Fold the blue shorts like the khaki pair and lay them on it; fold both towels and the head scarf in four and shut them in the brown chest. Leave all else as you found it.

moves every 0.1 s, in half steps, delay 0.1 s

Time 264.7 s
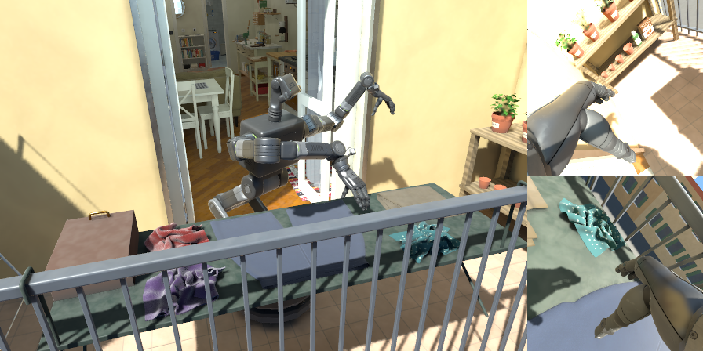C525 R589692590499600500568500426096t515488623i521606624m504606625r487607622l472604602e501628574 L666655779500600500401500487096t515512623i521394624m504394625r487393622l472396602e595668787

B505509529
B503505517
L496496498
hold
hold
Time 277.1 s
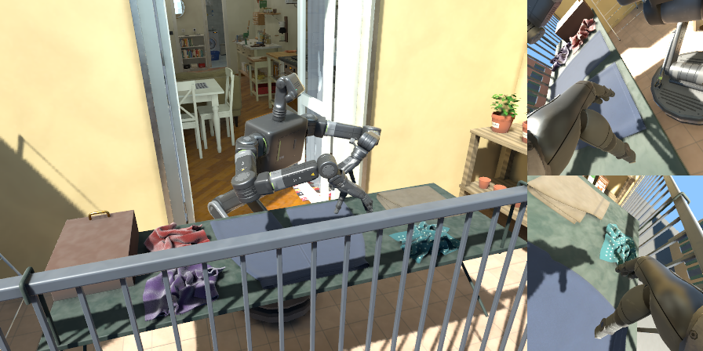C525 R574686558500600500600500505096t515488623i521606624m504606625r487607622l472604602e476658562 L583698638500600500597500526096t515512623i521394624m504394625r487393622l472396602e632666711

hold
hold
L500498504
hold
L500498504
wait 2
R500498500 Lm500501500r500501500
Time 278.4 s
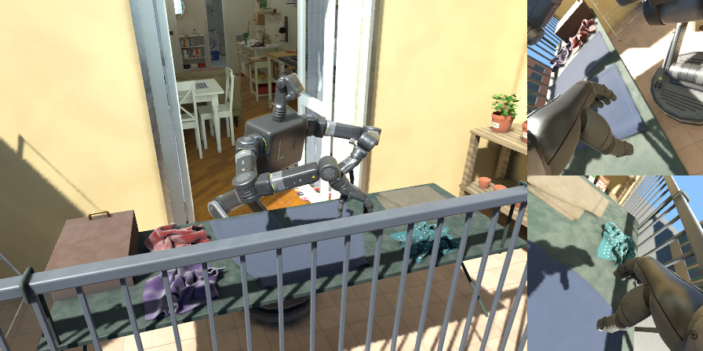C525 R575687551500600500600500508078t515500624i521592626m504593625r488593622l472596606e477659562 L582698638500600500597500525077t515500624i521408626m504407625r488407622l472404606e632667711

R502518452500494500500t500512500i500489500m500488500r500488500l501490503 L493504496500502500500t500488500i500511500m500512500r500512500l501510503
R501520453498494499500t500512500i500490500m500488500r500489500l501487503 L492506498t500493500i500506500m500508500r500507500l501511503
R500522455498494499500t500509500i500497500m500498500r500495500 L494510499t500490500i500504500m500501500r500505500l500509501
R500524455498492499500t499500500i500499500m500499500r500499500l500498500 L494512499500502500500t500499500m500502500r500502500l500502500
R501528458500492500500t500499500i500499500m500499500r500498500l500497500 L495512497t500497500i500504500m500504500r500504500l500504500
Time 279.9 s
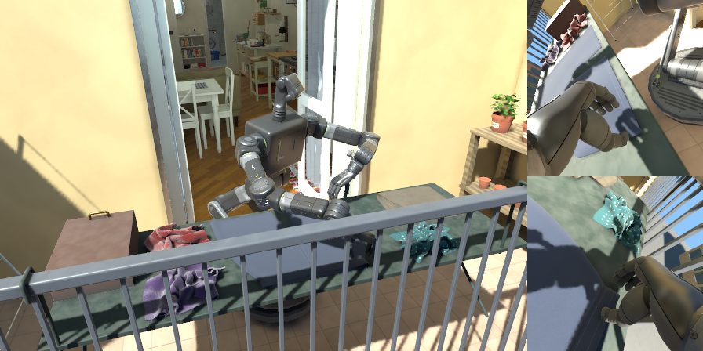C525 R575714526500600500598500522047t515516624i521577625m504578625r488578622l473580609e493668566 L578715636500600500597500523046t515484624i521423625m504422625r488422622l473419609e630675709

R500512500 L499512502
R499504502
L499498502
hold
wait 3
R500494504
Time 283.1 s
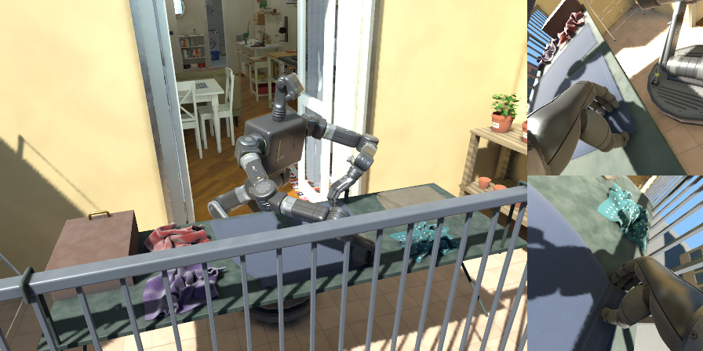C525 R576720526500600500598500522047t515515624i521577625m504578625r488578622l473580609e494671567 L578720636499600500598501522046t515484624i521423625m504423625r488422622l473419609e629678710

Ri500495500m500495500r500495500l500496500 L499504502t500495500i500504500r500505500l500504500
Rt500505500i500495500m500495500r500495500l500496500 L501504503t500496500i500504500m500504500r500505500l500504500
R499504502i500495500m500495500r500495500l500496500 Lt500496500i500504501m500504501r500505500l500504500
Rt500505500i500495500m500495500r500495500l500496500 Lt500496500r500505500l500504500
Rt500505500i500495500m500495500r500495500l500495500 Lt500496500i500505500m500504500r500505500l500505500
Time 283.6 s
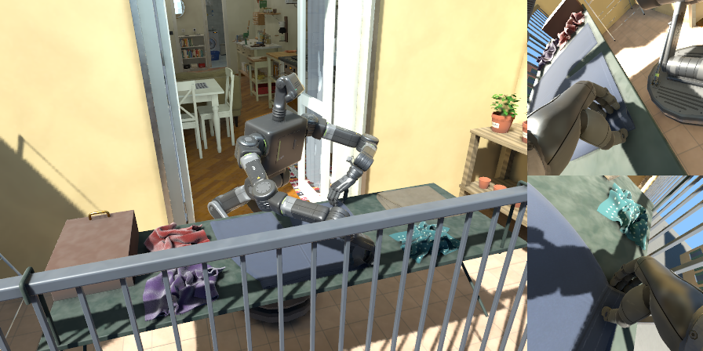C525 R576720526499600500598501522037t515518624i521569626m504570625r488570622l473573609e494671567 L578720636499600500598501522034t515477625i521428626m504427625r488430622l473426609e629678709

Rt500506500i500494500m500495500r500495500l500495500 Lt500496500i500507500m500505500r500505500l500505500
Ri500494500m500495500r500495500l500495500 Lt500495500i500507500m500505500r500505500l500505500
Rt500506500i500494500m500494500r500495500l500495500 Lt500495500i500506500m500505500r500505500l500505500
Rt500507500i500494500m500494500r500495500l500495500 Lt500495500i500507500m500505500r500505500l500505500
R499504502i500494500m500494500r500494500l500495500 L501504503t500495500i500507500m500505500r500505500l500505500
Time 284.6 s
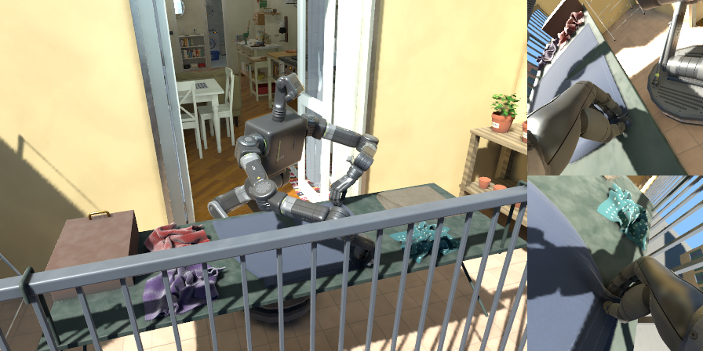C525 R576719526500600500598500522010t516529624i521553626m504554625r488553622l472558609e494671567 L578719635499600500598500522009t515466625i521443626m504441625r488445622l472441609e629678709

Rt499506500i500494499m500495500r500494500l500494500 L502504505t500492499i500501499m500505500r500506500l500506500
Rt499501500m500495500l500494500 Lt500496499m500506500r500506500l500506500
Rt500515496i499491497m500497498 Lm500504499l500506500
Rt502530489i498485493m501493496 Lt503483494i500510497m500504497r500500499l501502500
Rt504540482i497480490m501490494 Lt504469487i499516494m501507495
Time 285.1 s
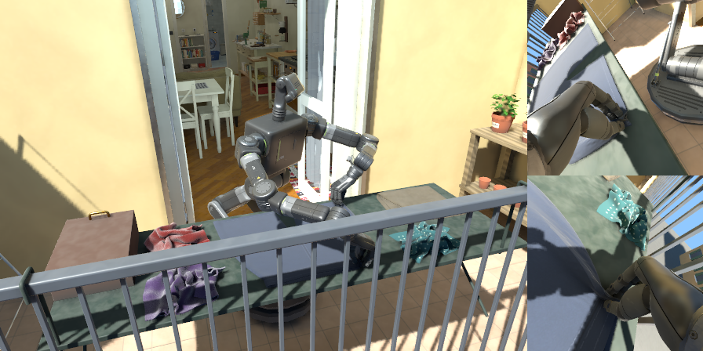C525 R576719526500600500598500522004t515530625i522549625m504549625r487547622l472549610e494671567 L578719636500600500598500522005t514464625i521444625m504444626r487453622l472450610e629678709

Rt504538483 L501504503t506461480i498521491m501510494
Li498520491m501510495
Ri498478489
Rt504536483m502489494 L500506504
hold
Rt504537483
R497506501 L500504504
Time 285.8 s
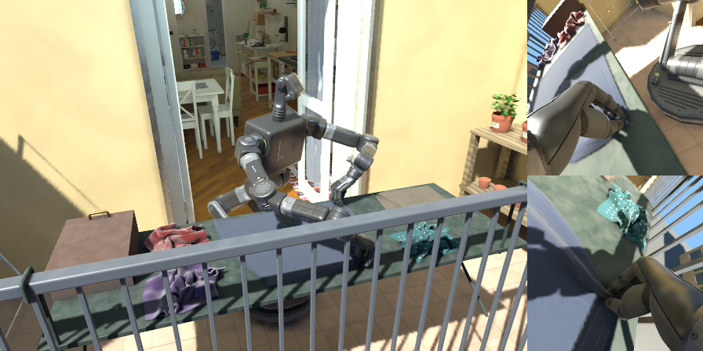C525 R576719526500600500597500522001t515534624i521550626m503549625r488547622l472549610e494671567 L578719635500600500597500522001t514461625i522446626m505443625r487451621l473449610e629678709

hold
hold
hold
L500506504
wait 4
L500504504
R499504502
hold
hold
R497506501 L500506504
hold
hold
R497498501 L498494504
R496490500499498497500 L496482503
R492480498500498496500 L491464500500500500500
R489468499501500494500 L487450498
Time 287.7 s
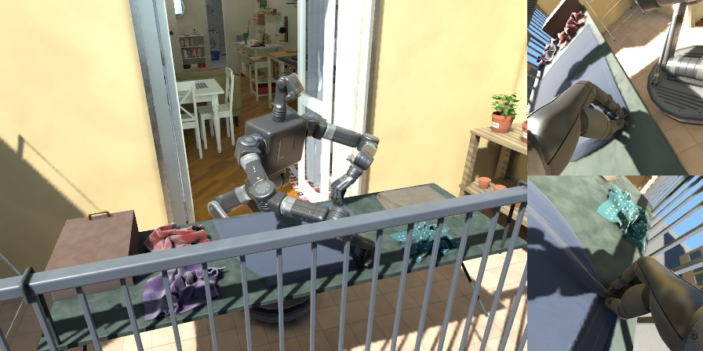C525 R575718526501600500597499523001t516534624i521551626m503549626r488547622l472549610e493671566 L578716635500600500597500522001t514460624i522445626m505443625r487450622l473449610e629677709

R488462501502500492500 L485444499
R487462498501500489500 L482444500501500498500
R487466498502500487500 L481444497501500494500
R486468497504500488500 L479446496501500494500
R485468499504500488500 L478446496501500494500e500462469
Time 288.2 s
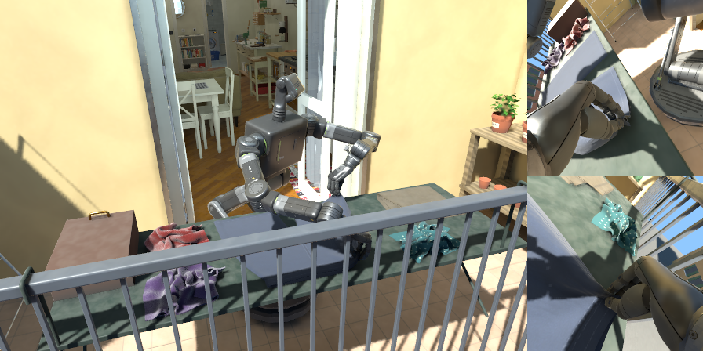C525 R573710525510599502597490523001t516534624i521551626m503549626r488547622l472549609e487670565 L574703634503600501597497522001t514460624i522446626m505443625r487450622l473449610e630670704

R485468499504500488500 L476446495501500494500
R485468499502500487500 L474448494502500492500
R481470497502500487500 L471448495501500494500
R481470497503500486500 L471450495503500495500
R480472499504500487500 L470450494503500495500
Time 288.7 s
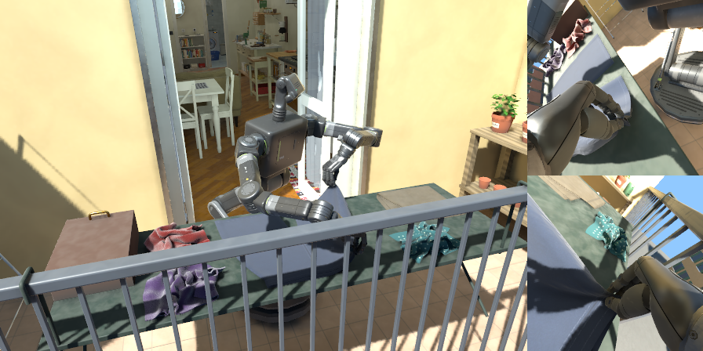C525 R569703524521598504595479522001t516534624i521551626m503549626r488547622l472549610e480671564 L567690632508600502597492522001t514460624i522446626m505443625r487450622l473449610e629661695

R480472499504500488500 L468452493501500494500
R479474498503500490500 L468454493501500494500
R482476500503500490500 L472462497501500494500
R488482501502500492500 L479474498
R493490501 L488486501
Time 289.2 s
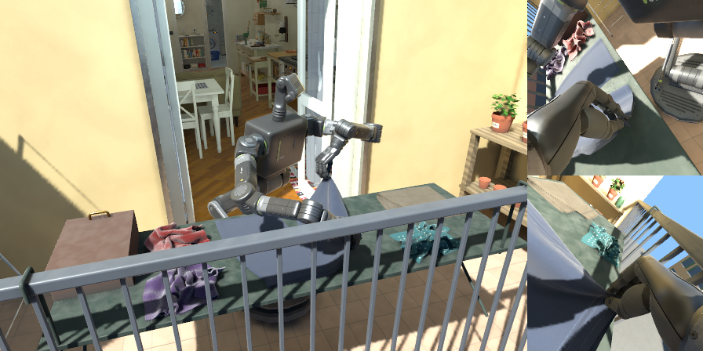C525 R565697523530595507593470522001t516534624i521551626m503549626r488547622l472549610e474671564 L560681631513599504597486522001t514460624i522446626m505443625r487450622l473449610e626654687

hold
L501496503
R501496503
hold
hold
hold
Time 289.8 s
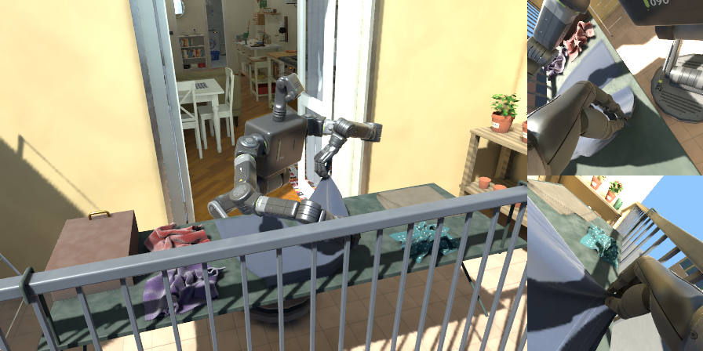C525 R565697523530595507593469522001t516534624i521551626m503549626r488547622l472549609e474671564 L560680630513599503597486522001t514460624i522446626m505443625r487450622l473449610e625653686

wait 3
B497496501
B492488504
B486479507
B481470510
B476461513
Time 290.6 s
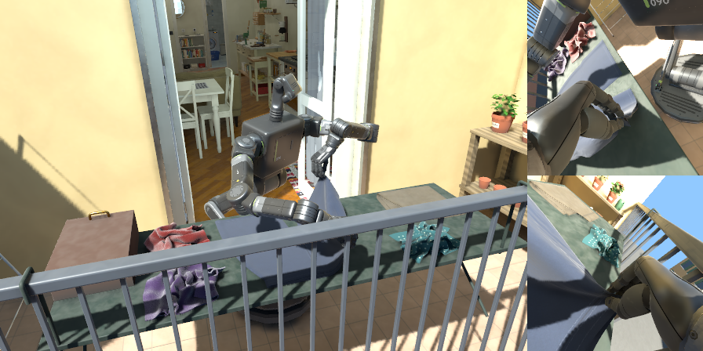C525 R559697522530595507592470523001t516535624i521551626m503549626r488547622l472549610e467671562 L553680630513599504596487524001t514460624i522446626m505443625r487450622l473449610e617653686

B471454516
L496498498501500498500 B467449517
B464445518
L499498502 B463441520
B462440521
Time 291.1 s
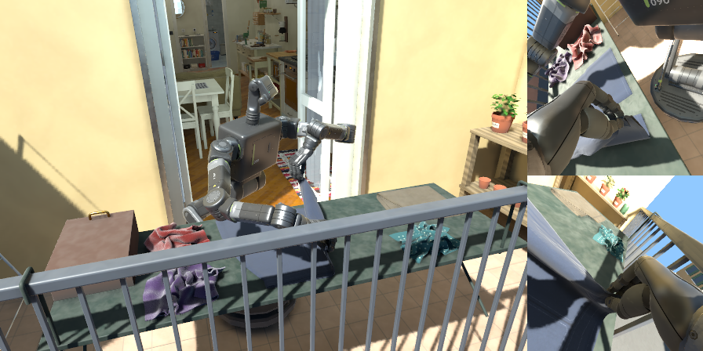C525 R539697519529595509591469529001t516535624i521551626m503549626r488547622l472549610e445671552 L526680625513599505594486530001t514460624i522446626m505443625r487450622l473449610e586653686

B463441520
B463442519
B466445518
B468450517
B473457514
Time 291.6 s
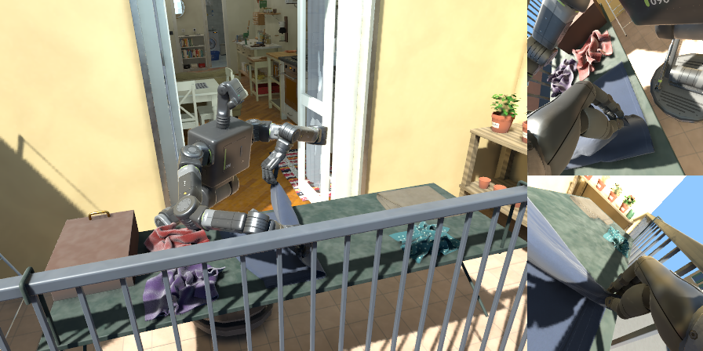C525 R517697513529595511588469535001t516535624i521551626m503549626r488547622l472549609e422671540 L497680618513599506592486536001t514460624i522446626m505443625r487450622l473449610e554653683

B477464512
B482472510
B488481507
B494491503
hold
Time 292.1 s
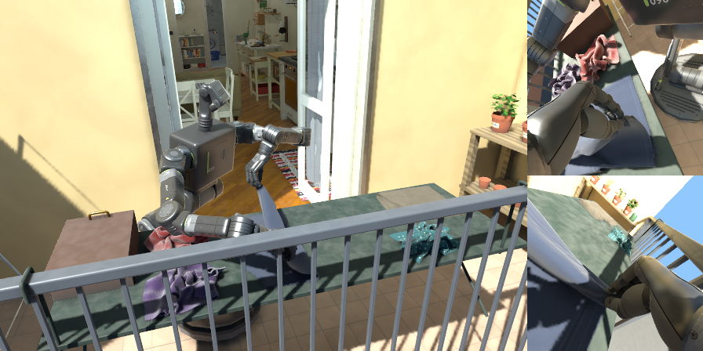C525 R508697510529595512587469538001t516535624i521551626m503549626r488547622l472549609e412671534 L484680614513599506591486539001t514460624i522446626m505443625r487450622l473449610e539653682

hold
hold
hold
hold
hold
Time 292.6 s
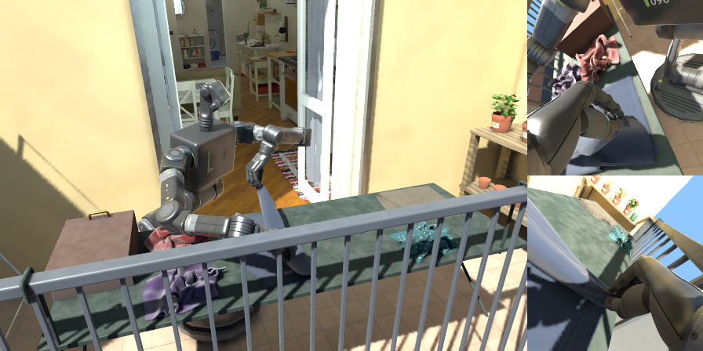C525 R508697510528595512587469538001t516535624i521551626m503549626r488547622l472549609e412671535 L485680615513599506591486539001t514460624i522446626m505443625r487450622l473449610e539653681

hold
hold
hold
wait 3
R495500502501502498500 L488502501501502498500
R491502500503502495500 L475506496500502496500
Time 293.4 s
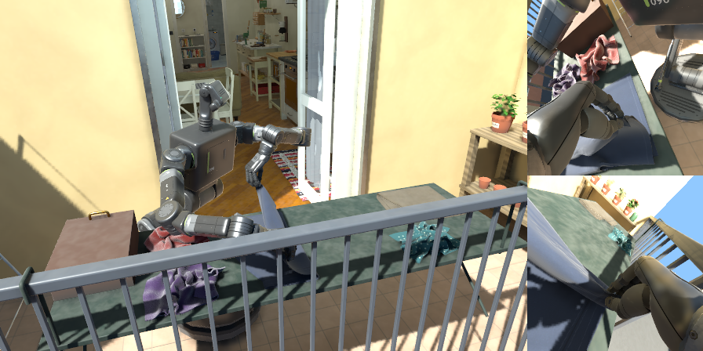C525 R508697510528595512587469538001t516535624i521551626m503549626r488547622l472549609e411671535 L485680615513599506591486539001t514460624i522446626m505443625r487450622l473449610e539653681

R487508498503504490500 L459512493501504494500
R485512499504504487500 L449518490501504494500
R483514498504506487500 L445522488504506493500
R483514498505506485500 L445526488502506492500
R483516498505506485500 L447528489502506492500
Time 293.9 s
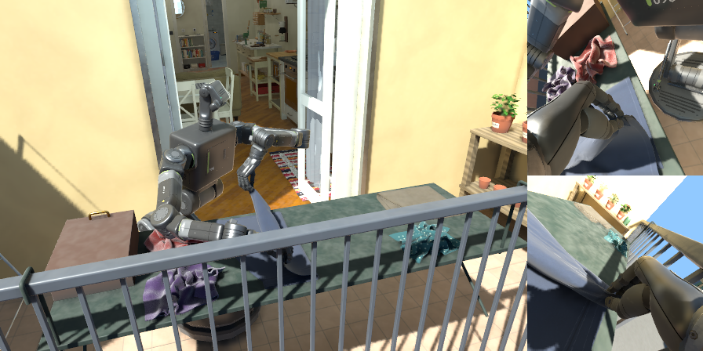C525 R505700509537592514585460533000t516535624i521551626m503549626r488547622l472549609e404676535 L474685612518598508592480535001t514460624i522446626m505443625r487450622l473449610e535652670

R485516499505506485500 L446530491502504492500
R485516499505506485500 L449532490502504492500
R483516498505506485500 L451534491502506492500
R482520500505506485500 L453536490502506492500
R483520498505506485500 L455538491503506490500
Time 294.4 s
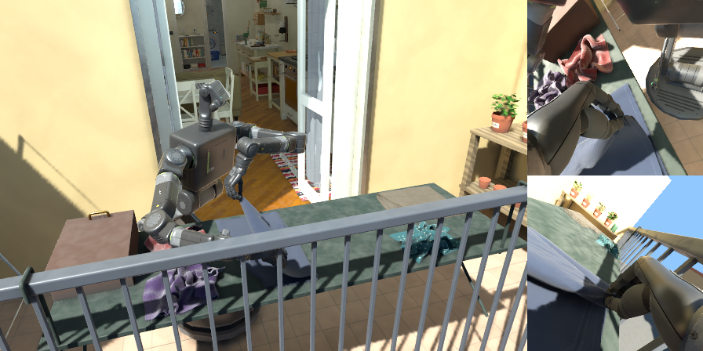C525 R502705508550585516581448527000t516535624i521551626m502549626r488547622l472549609e397683537 L462693609526596509591473530001t514460624i522446626m505443625r487450622l473449610e528653659

R485520499504506487500 L457540492503506490500e468498457
R485520499503506486500 L459542493503506490500e467488459
R485520499503506486500 L461544494503506490500e468490462
R484520501504504484500m503488494 L462548495501506489500
R485520499505504485500 L466548496500506491500
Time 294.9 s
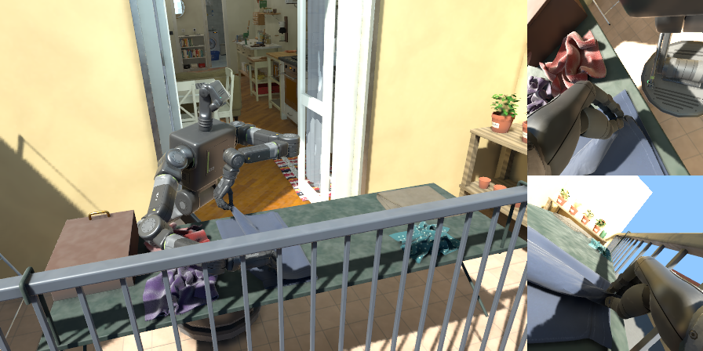C525 R498710507561578516575437521000t516535624i521551626m502550626r488547622l472549609e392689540 L452704606535593510590464525001t514460624i522446626m505443625r487450621l473449610e520653649

R487520500504506487500 L469548496502506492500
R489516499503506490500 L475540496502504492500
R492512503502504492500 L480530499501504494500e477526479
R495504502 L491514500
L496504503
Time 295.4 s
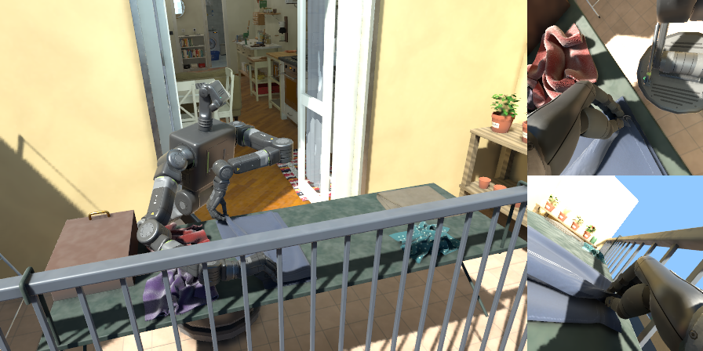C525 R496714507569571516569429516000t516535624i521551626m502549626r488547622l472549609e389695543 L446714605541591510588458521000t514460624i522446626m505443625r487451621l473449610e514658643

hold
hold
hold
R499498502
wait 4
R499496502
Rt503527489i498484493m503494496r499505500l499504500 L499498502t504473487i498513494m500506497r500496501l499496500
R497494501t500507497i500502499m502508499r499513501l498513501 Lt502495496i498498498m499495499r500489501l498487501
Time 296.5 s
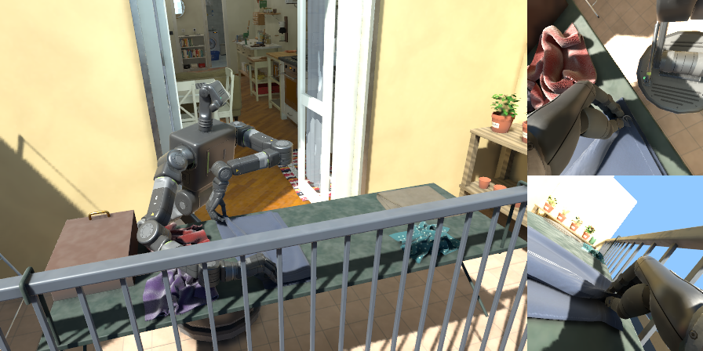C525 R496715507569571516569429516000t516535624i521551626m502549626r488547622l472549609e389694543 L446714605541591509588458521000t514460624i522446626m505443625r487451621l473449610e514658643

Rt499489500i500518500m500521501r500522500l500523500 L497498501t501515500i499487500m499488500r499476502l499482501
Rt498485501i496522500m501520499r500521500 L496496503t501520501i499484500m500487500r500482500l500482500
R498494504t499482501i497520499m501517499r501514499 Lt501524501i499482500m500487500l501490499
Rt500491500i498510499m501507498r501507499l501507499 Lt500511500i500491500m500494500r501496498l501493499
R499494502t500498500i499502500 L499498502t500503500i500497500l501496499
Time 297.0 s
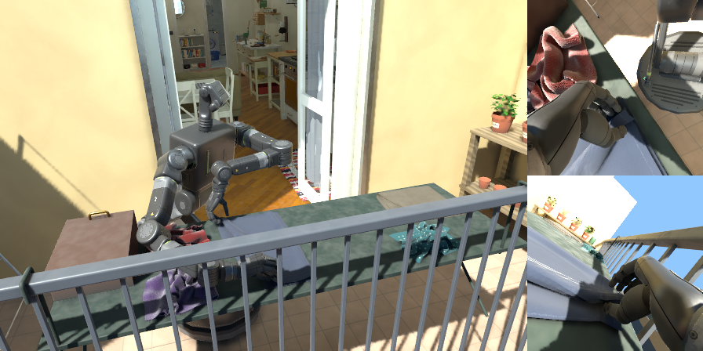C525 R495714507569571516569429516037t514521625i521572625m504573626r487571622l472572610e389694543 L445714605541591509588458521036t515479624i521428625m504428625r487429622l472429610e514658643

R499494502m500499500 L497498501
Rr500501500 Li500501500r500499500
R496494503 L496498503l500499500
hold
hold
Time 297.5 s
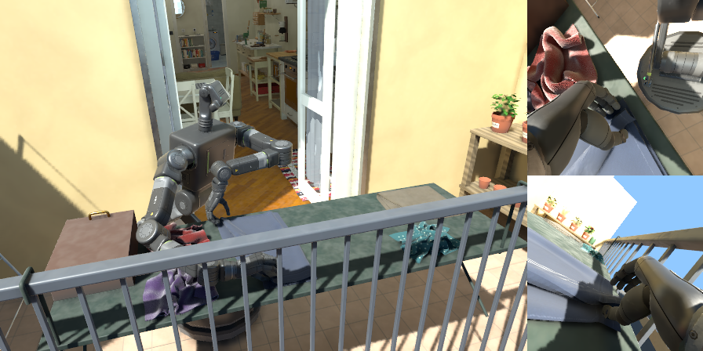C525 R495713507569571516569430516037t515520625i521573626m504573625r488573621l472575609e389694543 L445714605541591509588458521038t515480625i521427625m504427625r488427621l473425609e513658643

hold
R500486504497500505500t500499500i500502500m500502500r500502500l500502500e496482491 L504488502499500506500t500502500i500497500m500497500r500497500l500497500
R499476506496500512500t500493500i500507500m500508500r500507500l500507500 L508478502496500512500t500508500i500492500m500492500r500491500l500493500
R497460510494500521500t500491500i500509500m500509500r500509500l501508500 L516468499496500518500i500492500m500491500r500491500
R496460516493500528500l501507500 L521464499495500524500i500494500m500494500l500495500
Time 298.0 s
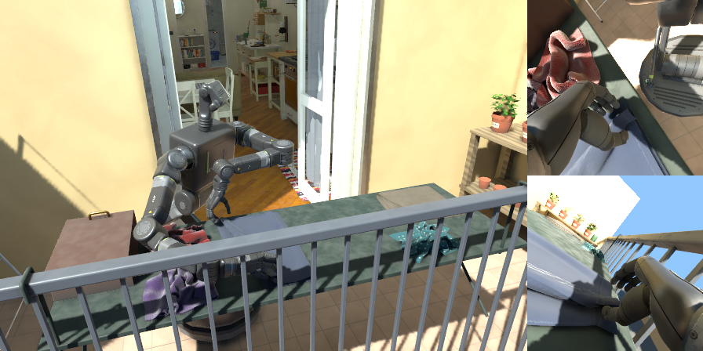C525 R495710507563576515574435517048t515515625i521578626m504579625r488579621l472581609e387689541 L446711604535593508591464521049t515485625i521421625m504421625r488420621l473419609e517658646

R496462518492500530500 L524468496496500527500t500503500l500497500
R496474521493500532500l500501500 L527478495494500526500e538512541
R498484521493500532500 L529488492495500524500e532502538
R499492524493500532500 L530494490496500522500e529508537
R500494531494500530500 L533498487496500522500e522524536
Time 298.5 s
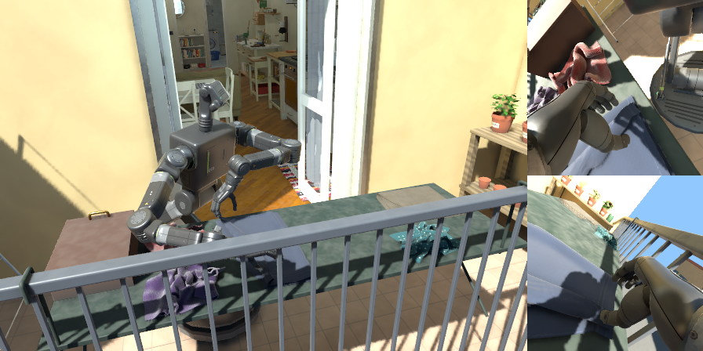C525 R493705512540591509589458521055t515511625i521582626m504582625r488582621l473584609e386677536 L452706602514599504596486522054t515488625i521418625m504418625r488418621l473416609e525661656

R500496536494500530500 L536500487494500521500
R501496538492500530500 L538500483495500520500
R503498539491500531500 L538500483495500520500
R504500542491500531500 L538500478495500520500
R504500542493500532500 L538500478496498521500
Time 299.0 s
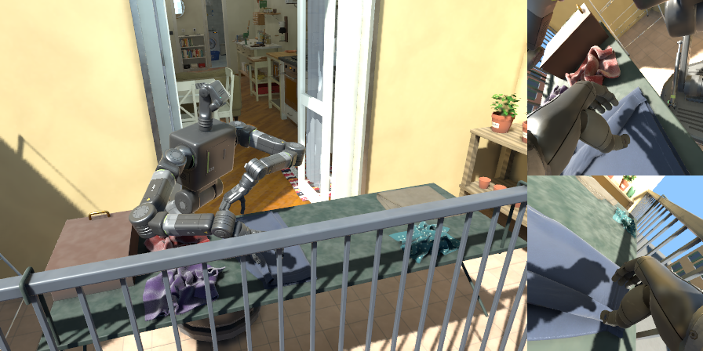C525 R493706520515599503596485522055t515511625i521582626m504582625r488582621l473584609e390672534 L461707597496600499597504522055t515488625i521418625m504418625r488418621l473416609e529669664

R503502544493500532500 L534502477496500522500
R501502543494500530500 L531502478494500521500
R500504540494500530500 L525502477495500520500
R501506538493500532500 L521504475495500520500
R500518536491500531500 L515518474495500520500
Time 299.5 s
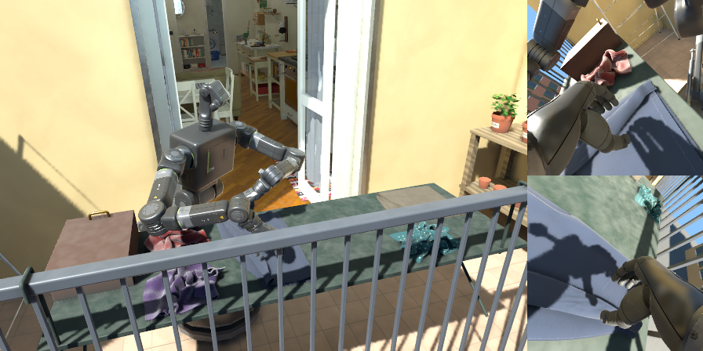C525 R492708530488599497597512522055t515511625i521582626m504582625r488582621l473584609e400670533 L467708591478597495595523522055t515488625i521418625m504418625r488418621l473416609e528678667

R499532533492500530500 L512532477495500520500
R498538526495500524500 L506536483497500514500
R499532520496500516500 L504530488497500510500e488520496
R499518511498500508500 L501518494
hold
